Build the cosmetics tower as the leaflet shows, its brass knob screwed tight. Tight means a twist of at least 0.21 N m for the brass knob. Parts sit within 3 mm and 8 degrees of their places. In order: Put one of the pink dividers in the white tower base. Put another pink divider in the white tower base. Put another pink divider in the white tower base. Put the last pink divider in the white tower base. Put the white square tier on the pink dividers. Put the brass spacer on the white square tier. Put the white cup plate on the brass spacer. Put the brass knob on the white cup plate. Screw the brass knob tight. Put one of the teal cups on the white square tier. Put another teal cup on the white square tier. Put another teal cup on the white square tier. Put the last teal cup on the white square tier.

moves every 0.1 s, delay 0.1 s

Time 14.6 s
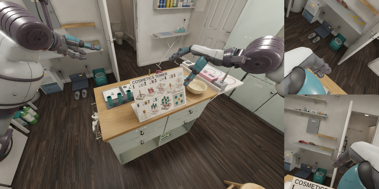C543 R545563359448582522466456583119t521486652i530630654m506630654e669560254 L435551381561549562579460454119t521514652i530370654m506370654e362596288 E500543

B501527511
B501530512
B501532513
B501534513
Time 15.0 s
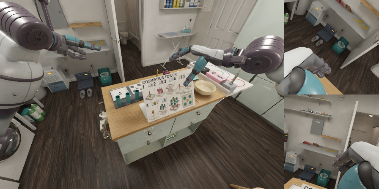C543 R545563359448582522466456583119t521486652i530630654m506630654e669560253 L435551381561549562579460454119t521514652i530370654m506370654e363596288 E500543

B500535514
B500537515
B501538516
B501539516
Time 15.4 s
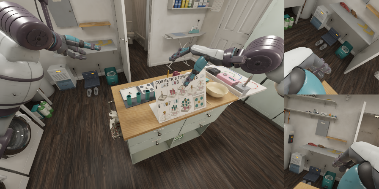C543 R545563359448582522466456583119t521486652i530630654m506630654e670560253 L435551381561549562579460454119t521514652i530370654m506370654e363596289 E500543

B501540516
B501542516
B501543517
B501543517
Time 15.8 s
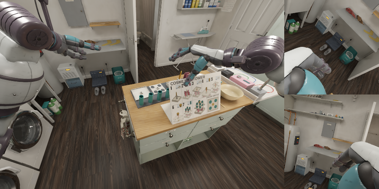C543 R545563359448582522466456583119t521486652i530630654m506630654e670560253 L435551381561549562579460454119t521514652i530370654m506370654e364596289 E500543

B501543518
B501543517
B501543517
B501543517
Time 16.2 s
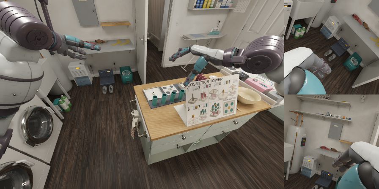C543 R545563359448582522466456583119t521486652i530630654m506630654e670560253 L435551381561549562579460454119t521514652i530370654m506370654e364596289 E500543

B501543518
B501543517
B501542517
B500541516
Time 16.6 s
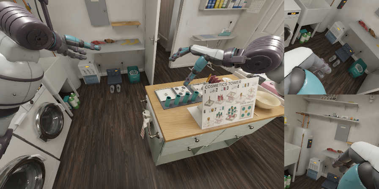C543 R545563359448582522466456583119t521486652i530630654m506630654e670560253 L435551381561549562579460454119t521514652i530370654m506370654e364596289 E500543

B500540516
B501538515
B501537515
B501535514
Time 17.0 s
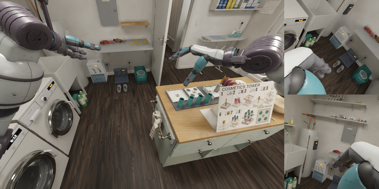C543 R545563359448582522466456583119t521486652i530630654m506630654e670560254 L435551381561549562579460454119t521514652i530370654m506370654e364596289 E500543

B501534514
B501532513
B501530512
B501528511
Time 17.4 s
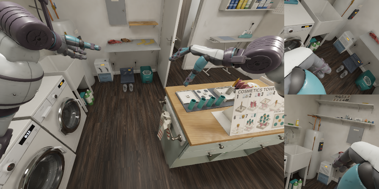C543 R545563359448582522466456583119t521486652i530630654m506630654e670560253 L435551381561549562579460454119t521514652i530370654m506370654e363596288 E500543

B500525510
B500523509
B500520508
B501518507
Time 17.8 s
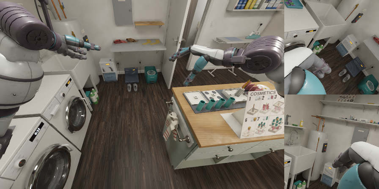C543 R545563359448582522466456583119t521486652i530630654m506630654e669560254 L435551381561549562579460454119t521514652i530370654m506370654e363596288 E500543

B501516506
B501513505
B500510504
B500507503
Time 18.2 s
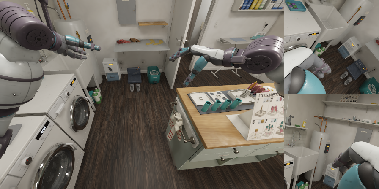C543 R545563359448582522466456583119t521486652i530630654m506630654e669560254 L435551381561549562579460454119t521514652i530370654m506370654e362596288 E500543

B500505502
hold
B503502500
B508503498
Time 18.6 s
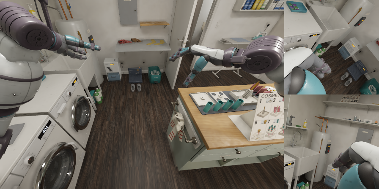C543 R545563359448582522466456583119t521486652i530630654m506630654e668560255 L435551381561549562579460454119t521514652i530370654m506370654e361596288 E500543

B515505496
B521507494
B527509492
B533511490
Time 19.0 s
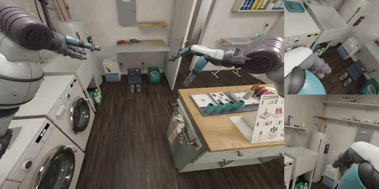C543 R545563359448582522466456583119t521486652i530630654m506630654e668560254 L435551381561549562579460454119t521514652i530370654m506370654e361596287 E500543

B538513489
B543515488
B548516486
B552518484
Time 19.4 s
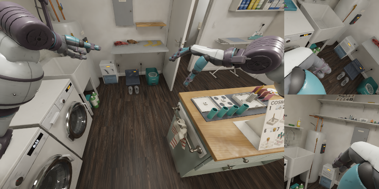C543 R545563359448582522466456583119t521486652i530630654m506630654e668560253 L435550381561549562579460454119t521514652i530370654m506370654e362596286 E500543

B557519483
B561520483
B564521482
B567523481
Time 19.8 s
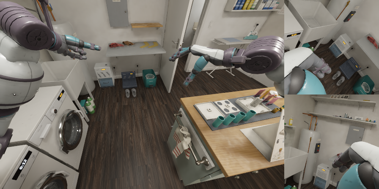C543 R545563359448582522466456583119t521486652i530630654m506630654e669560252 L435551381561549562579460454119t521514652i530370654m506370654e362596284 E500543

B570524479
B572524479
B574524479
B575524479
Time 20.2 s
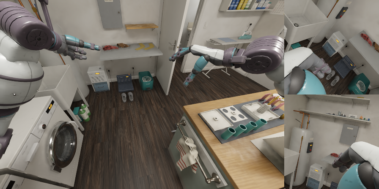C543 R545563359448582522466456583119t521486652i530630654m506630654e669560252 L435551381561549562579460454119t521514652i530370654m506370654e362596284 E500543

B576525478
B576525477
B575525478
B574525478
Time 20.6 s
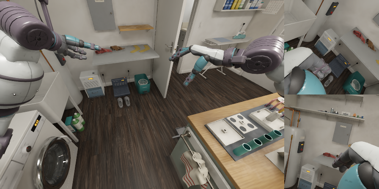C543 R545563359448582522466456583119t521486652i530630654m506630654e669560252 L435551381561549562579460454119t521514652i530370654m506370654e362596283 E500543

B573524479
B572524479
B570523480
B567522481
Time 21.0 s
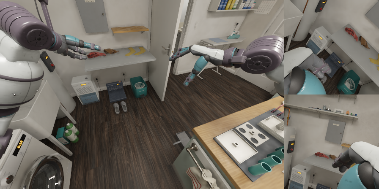C543 R545563359448582522466456583119t521486652i530630654m506630654e669560252 L435551381561549562579460454119t521514652i530370654m506370654e362596284 E500543

B563521482
B559520483
B556519483
B552517485
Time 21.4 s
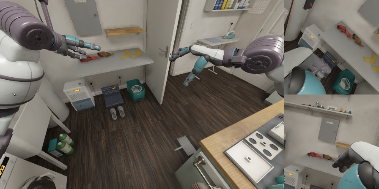C543 R545563359448582522466456583119t521486652i530630654m506630654e669560252 L435551380561549562579460454119t521514652i530370654m506370654e362596284 E500543

B547516486
B542514488
B536513489
B531511491
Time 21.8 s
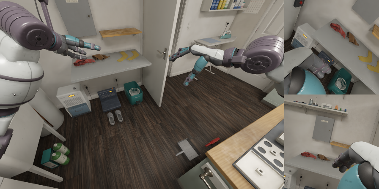C543 R545563359448582522466456583119t521486652i530630654m506630654e668560252 L435551380561549562579460454119t521514652i530370654m506370654e362596285 E500543

B525509493
B520507495
B513505496
B507502497
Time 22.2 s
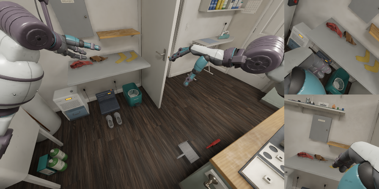C543 R545563359448582522466456583119t521486652i530630654m506630654e668560253 L435551380561549562579460454119t521514652i530370654m506370654e362596287 E500543

B503501498
B503502495
B505505489
B509509482
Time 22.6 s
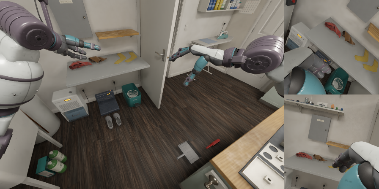C543 R545563359448582522466456583119t521486652i530630654m506630654e667560256 L435550381561549562579460454119t521514652i530370654m506370654e361596288 E500543

B513512476
B516515469
B519517463
B521519457
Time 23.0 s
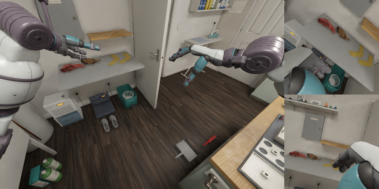C543 R545563359448582522466456583119t521486652i530630654m506630654e668560255 L435551381561549562579460454119t521514652i530370654m506370654e361596285 E500543

B524521452
B527524447
B530527442
B533529436
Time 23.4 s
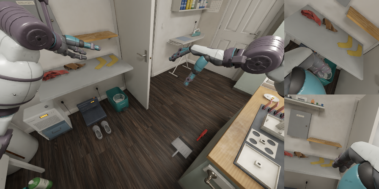C543 R545563359448582522466456583119t521486652i530630654m506630654e668560257 L435550381561549562579460454119t521514652i530370654m506370654e361596284 E500543

B535530432
B537531428
B539533424
B541534420
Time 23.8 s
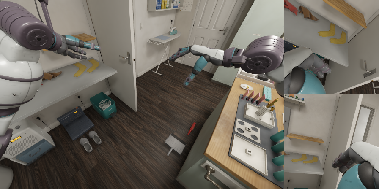C543 R545563359448582522466456583119t521486652i530630654m506630654e669560257 L435551381561549562579460454119t521514652i530370654m506370654e361596283 E500543

B543536417
B544537415
B545538413
B546538412
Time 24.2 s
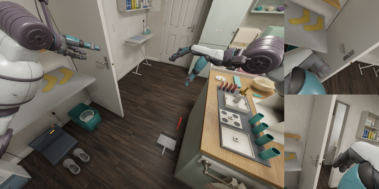C543 R545563359448582522466456583119t521486652i530630654m506630654e669560257 L435551381561549562579460454119t521514652i530370654m506370654e362596282 E500543

B547539410
B547539409
B548539408
B548539409
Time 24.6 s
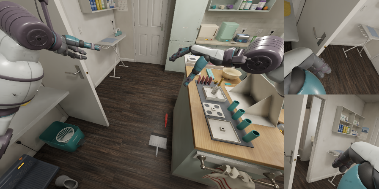C543 R545563359448582522466456583119t521486652i530630654m506630654e669560258 L435551381561549562579460454119t521514652i530370654m506370654e361596282 E500543

B547540410
B546539411
B546538412
B545537413
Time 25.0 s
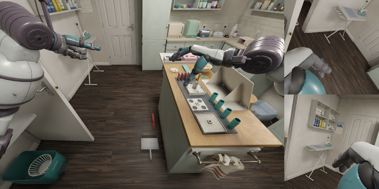C543 R545563359448582522466456583119t521486652i530630654m506630654e669560257 L435551381561549562579460454119t521514652i530370654m506370654e362596282 E500543

B544536416
B542535419
B540534422
B538533425
